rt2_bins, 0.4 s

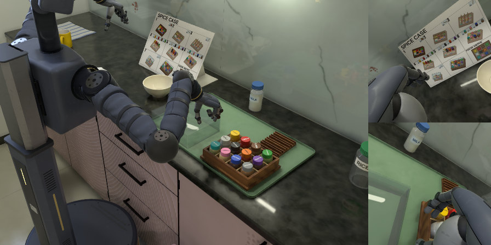R 378 -437 129, -1 -1 -100, 90 -44 0, 45, tips 15 17 124, 24 77 125, 6 77 125, -10 40 66, -21 39 60. L 479 149 333, 0 0 -100, -100 0 0, 96, tips 15 12 123, 21 -106 124, 4 -106 125, -13 -107 122, -28 -104 102. Base. Camera -621 -1148 960, 63 52 -57, 64 -77 0

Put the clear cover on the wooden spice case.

0 150 198 125 129 128 164 134 128 128 128 128 128 128 128 128 128 128 128 128 128 128 128 128 128 128 128 128 128 0 128 128 128 128 128 128 128 128 128 128 128 128 128 128 128 128 128 128
